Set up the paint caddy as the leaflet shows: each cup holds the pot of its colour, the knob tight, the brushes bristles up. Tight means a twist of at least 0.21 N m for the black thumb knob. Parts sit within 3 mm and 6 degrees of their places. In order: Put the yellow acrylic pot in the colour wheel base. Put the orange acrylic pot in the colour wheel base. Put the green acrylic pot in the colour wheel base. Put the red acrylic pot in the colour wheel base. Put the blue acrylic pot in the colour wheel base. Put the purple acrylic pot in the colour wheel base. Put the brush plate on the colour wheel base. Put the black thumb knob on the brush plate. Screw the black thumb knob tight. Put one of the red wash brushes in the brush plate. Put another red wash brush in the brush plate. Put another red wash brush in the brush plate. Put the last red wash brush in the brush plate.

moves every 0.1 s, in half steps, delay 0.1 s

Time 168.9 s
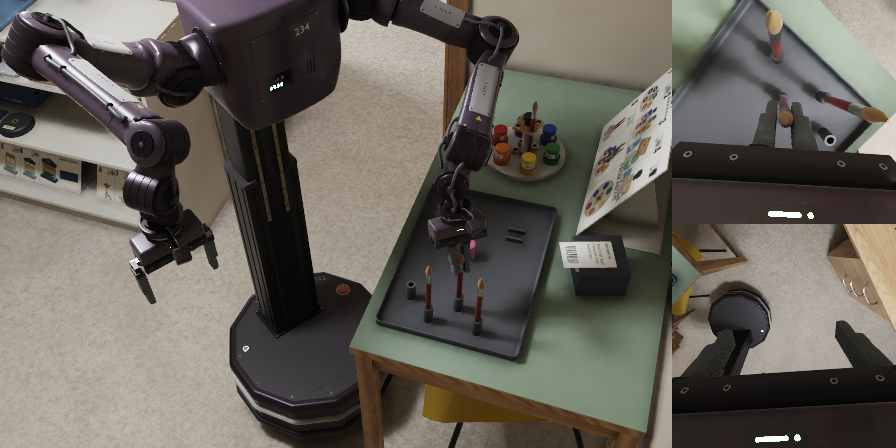C547 R418762463500600500418500443110e370677520 L546832518508595470403500476013e568749606

L499498502500500500497
hold
L501498503498500499497
L500498504498500499497
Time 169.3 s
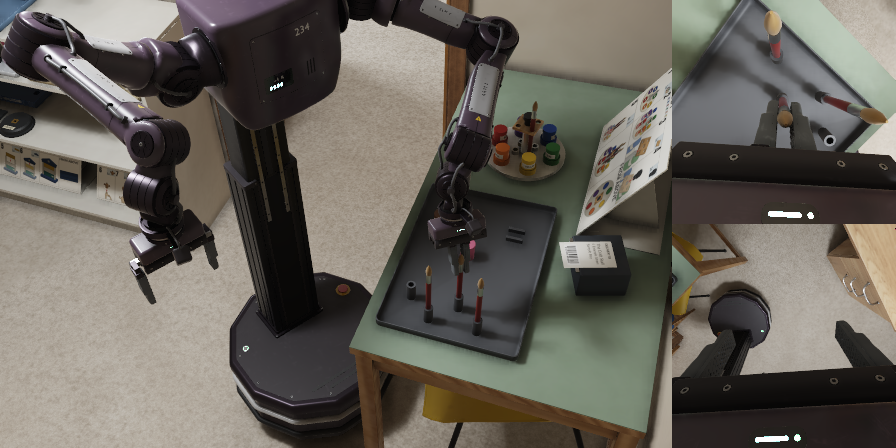C547 R418762463500600500418500443110e370677520 L546832518507595470403500476012e568749606

L500498504500500500497
L501498503500500500497
L501498503500500500497
L501496503500500500497
L499484502500500500497
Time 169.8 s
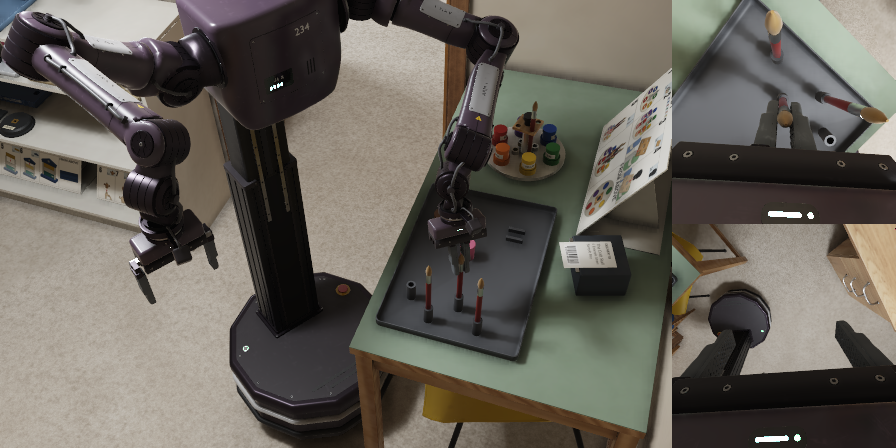C547 R418762463500600500418500443110e370677520 L546832518508595470403500476012e568749606

L499466502500500500497
L500450504500500500505
L500442504
L503444508
